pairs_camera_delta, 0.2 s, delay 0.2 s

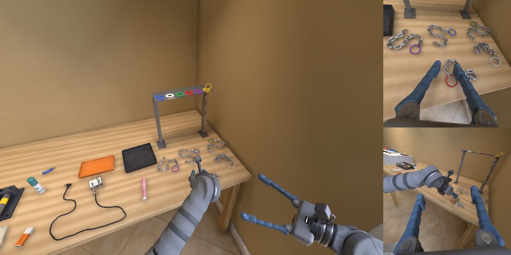R 199 220 520, -78 -26 57, 56 -71 43, 124. L 35 226 798, -5 7 100, 100 -4 6, 35. Camera 702, 0 -81 -59

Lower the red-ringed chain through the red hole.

L: position x=-6 y=+17 z=+20 rotation rx=+0.1 ry=-3.3 rz=-2.4 grip=-5
